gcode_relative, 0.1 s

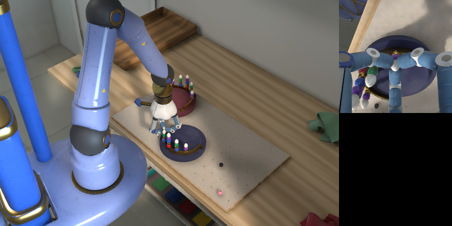R 349 100 68, 0 0 -100, 97 25 0, 7, tips 0 -12 131, 10 5 131, -10 5 131. Base. Camera -158 -833 1141, 36 64 -68, 86 -50 -1

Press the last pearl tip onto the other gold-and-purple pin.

G91 G1 X0.0 Y0.0 Z0.6 A0.0 B0.0 C0.0 S0.0
